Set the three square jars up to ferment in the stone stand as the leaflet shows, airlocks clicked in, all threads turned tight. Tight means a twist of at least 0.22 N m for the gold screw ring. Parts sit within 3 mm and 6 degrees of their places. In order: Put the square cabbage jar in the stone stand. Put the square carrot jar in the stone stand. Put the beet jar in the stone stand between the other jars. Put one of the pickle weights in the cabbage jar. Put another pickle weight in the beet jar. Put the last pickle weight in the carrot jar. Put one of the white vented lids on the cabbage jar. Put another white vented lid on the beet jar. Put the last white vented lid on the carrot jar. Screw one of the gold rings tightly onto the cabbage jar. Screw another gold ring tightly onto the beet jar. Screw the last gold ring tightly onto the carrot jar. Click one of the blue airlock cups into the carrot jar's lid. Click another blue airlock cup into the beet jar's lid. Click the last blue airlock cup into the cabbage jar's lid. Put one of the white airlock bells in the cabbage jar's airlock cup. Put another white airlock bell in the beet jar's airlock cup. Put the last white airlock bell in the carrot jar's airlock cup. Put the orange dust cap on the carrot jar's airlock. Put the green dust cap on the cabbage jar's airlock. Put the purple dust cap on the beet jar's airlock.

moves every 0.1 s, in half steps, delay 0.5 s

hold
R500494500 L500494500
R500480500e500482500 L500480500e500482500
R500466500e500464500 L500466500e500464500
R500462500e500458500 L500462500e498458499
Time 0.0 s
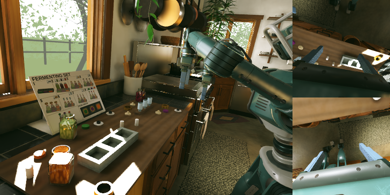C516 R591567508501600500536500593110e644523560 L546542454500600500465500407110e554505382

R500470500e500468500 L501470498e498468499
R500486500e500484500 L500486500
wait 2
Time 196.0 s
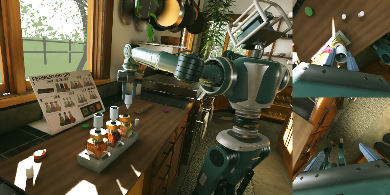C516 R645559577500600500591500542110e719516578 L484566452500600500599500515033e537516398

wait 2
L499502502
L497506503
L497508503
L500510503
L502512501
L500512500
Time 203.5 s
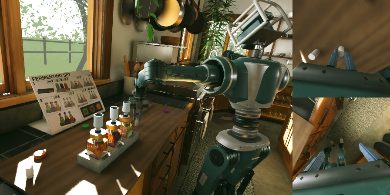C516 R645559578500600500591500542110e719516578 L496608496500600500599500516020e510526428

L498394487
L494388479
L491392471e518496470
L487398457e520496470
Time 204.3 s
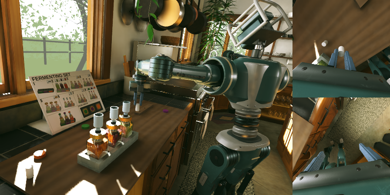C516 R645559578500600500591500542110e719516578 L495578491499600501599501516020e515521419

L470458400e550476454
L470472400e554462459
L472484410e552456468
L480504435e534478479
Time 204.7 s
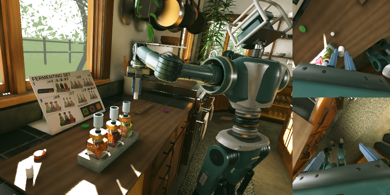C516 R645559578500600500591500542110e719516578 L491559476500600501599500516020e523518410

L489520461e520498486
L496518483
L500508494
hold
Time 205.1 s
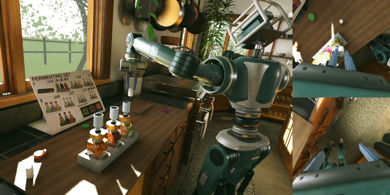C516 R645559577500600500591500542110e719516578 L485553455500600500599500516020e534511401

hold
hold
hold
hold
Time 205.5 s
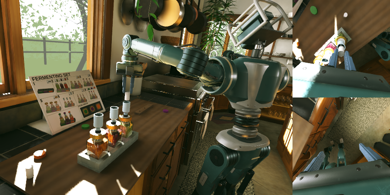C516 R645559578500600500591500542110e719516578 L484556450500600500599500516020e537511399

L499502502
L499506502
L499510502
L499510502
L500510500
L500512500
L500512500
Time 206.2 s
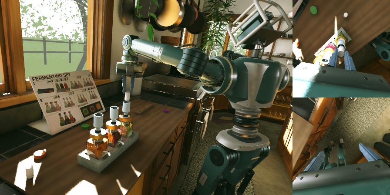C516 R645559578500600500591500542110e719516578 L483556450500600500599500516020e537511399

L500510500
L500510500
L500512500
L500512500
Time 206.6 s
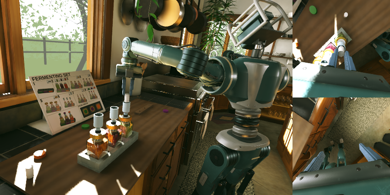C516 R645559578500600500591500542110e719516578 L483559450500600500599500516020e537511399

L500510500
L500510500
L500512500
L500512500
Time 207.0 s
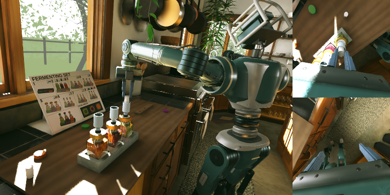C516 R645559578500600500591500542110e719516578 L483561450500600500599500516020e537511399

L500512500
L500510500
L501510498
L501512498
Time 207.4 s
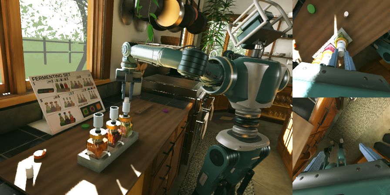C516 R645559578500600500591500542110e719516578 L483564450500600500599500516020e537512399

L500506500
L500500500
hold
hold
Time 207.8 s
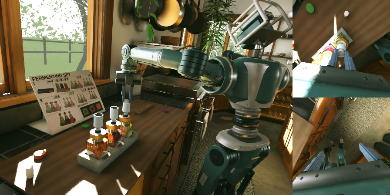C516 R645559578500600500591500542110e719516578 L483566450500600500599500516020e537512399

hold
hold
hold
L499500502500500500510
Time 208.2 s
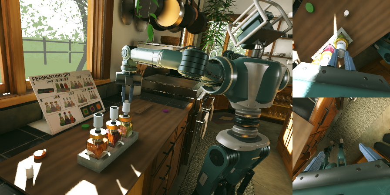C516 R645559578500600500591500542110e719516578 L484566450500600500599500516020e537512399

L499500502500502500508
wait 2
L500498500
L498476511
L493458526498500499500
L489482559
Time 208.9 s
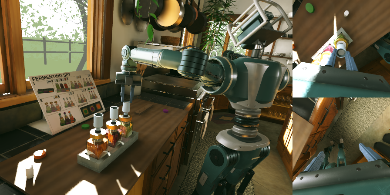C516 R645559578500600500591500542110e719516578 L483566450500600500599500515028e537512399

L483524591
L479558601
L480576594500500500516
L486590578
